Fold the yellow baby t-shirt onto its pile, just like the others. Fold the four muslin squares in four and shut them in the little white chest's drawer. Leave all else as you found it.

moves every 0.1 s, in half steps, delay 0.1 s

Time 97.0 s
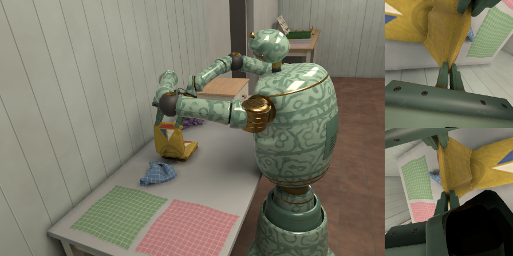C525 R468639555452585479536541584006e546584618 L444639565469590470465459416006e470593510

hold
hold
hold
hold
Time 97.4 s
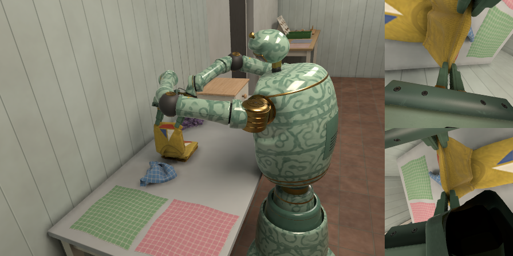C525 R468639555452585479536541584006e546584618 L444639565469590470465459416006e470593510

hold
hold
hold
hold
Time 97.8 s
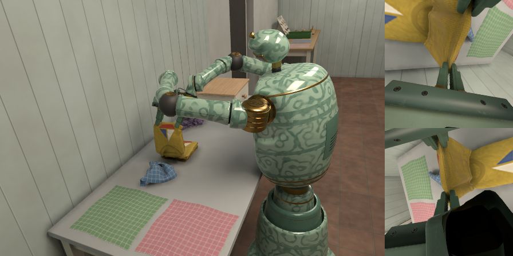C525 R468639555452585479536541584006e546584618 L444639565469590470465459416006e470593510

hold
hold
hold
hold
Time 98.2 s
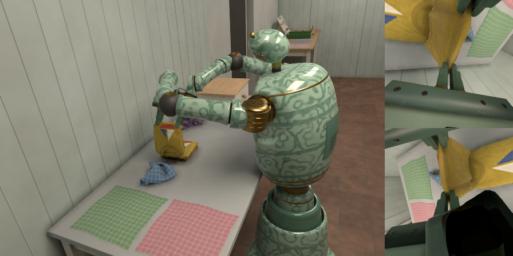C525 R468639555452585479536541584006e546584618 L444639565469590470465459416006e470593510

hold
hold
R501504489498500501500 L499504490498500501500
R501510479496500501500 L497512482496502501500
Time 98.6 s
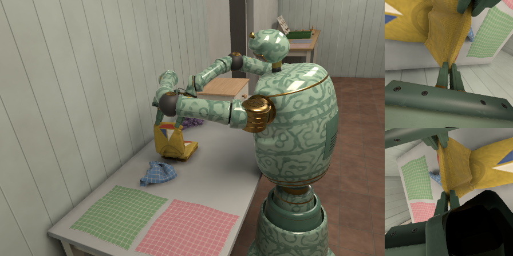C525 R468640555452585478535541584006e545584617 L444640565469590469465459416006e470594510

R500518475494500502500 L496520478493502504500
R499524482492500502500 L498524484493502504500
R505528496493500504500 L501528498493500504500
R509528512495500504500 L508528512
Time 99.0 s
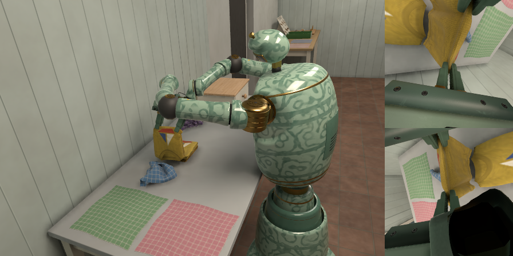C525 R468646552450583475534546582006e544588617 L444646562466587465466454418006e469596509

R513520525496500501500 L511520526
R516514535 L515512533
R519508538 L519508540
R520506542 L518508543
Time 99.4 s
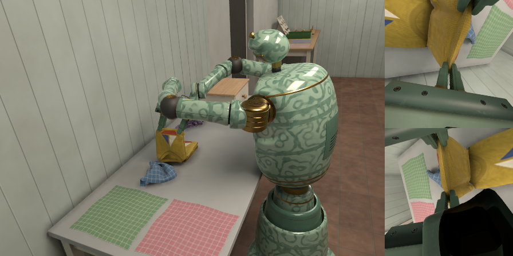C525 R471649559450582473534547581006e547590625 L447649570466587464466453418006e471598516

R520508542 L518510543
R519516540502500499500 L517516541
R517524539 L517524539502502499500
R516530535503500497500 L516530535504502499500
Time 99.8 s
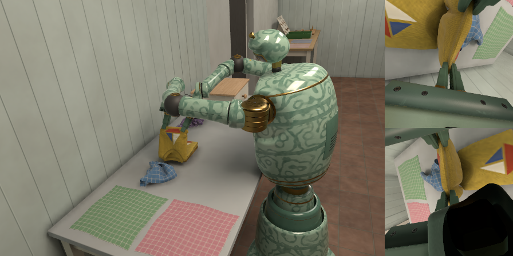C525 R475653568450583474534546582006e551591632 L451653578467588465465454418006e474600524

R515536533 L515534533
R515536531504500499500 L513536534504500499500
R515536531 L513536534504500499500
R515534531504502499500e511510518 L513536532504502499500
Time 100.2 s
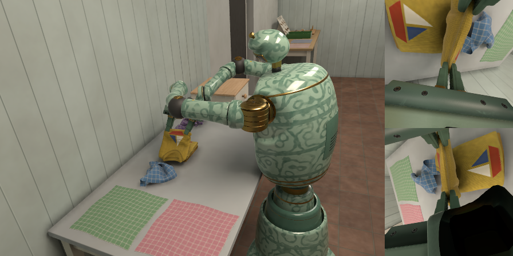C525 R477660574451584476535544583006e553595637 L453660584468588467465456417006e477606531

R514534529e511510516 L514534529504502499500
R514534529503500497500 L514534529504500499500
R514534527 L512532530504500499500
R512532528504500499500 L512530528504502501500
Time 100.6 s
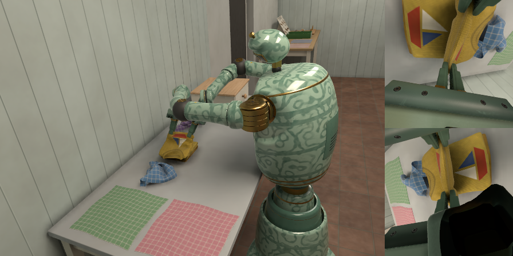C525 R480667580452585478535542584006e556598640 L456667591469590468465458416006e481612536

R512528528 L512528528504502501500
R513524525504500499500 L511526526504502499500
R513524525 L511524526506500498500
R513522524504500499500 L509522525
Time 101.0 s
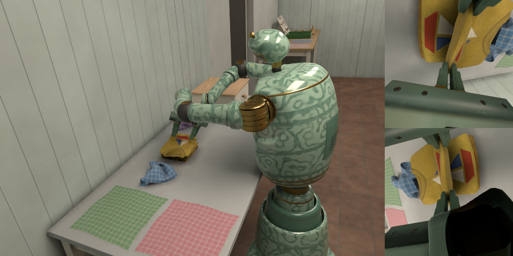C525 R483674586452586480535540585007e558601644 L458674597469591472464461415006e484616541

R510518522 L510518522504500499500
R510516520503500497500 L510514520
R508510512 L506508513
L504504505502502499500
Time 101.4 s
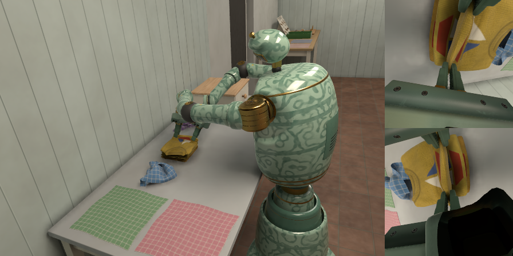C525 R484677590454587481536538586007e560603645 L460677600470591472464462415006e488618544

L500500500
hold
hold
hold
hold
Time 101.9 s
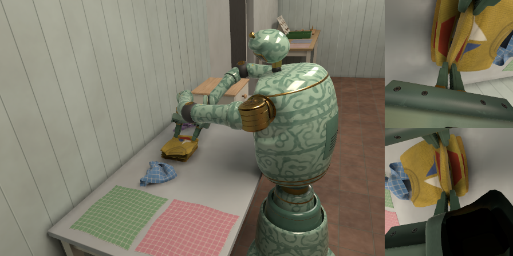C525 R484677590454587481536538586007e560603645 L460677600470591473464463415006e488618544

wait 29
R503500503499502502500 L501500504499500502500
R504500507499502502509 L502500508497498503510
L502500508
R503498503498500501510 L502498506498500501512
R501496502 L501496502
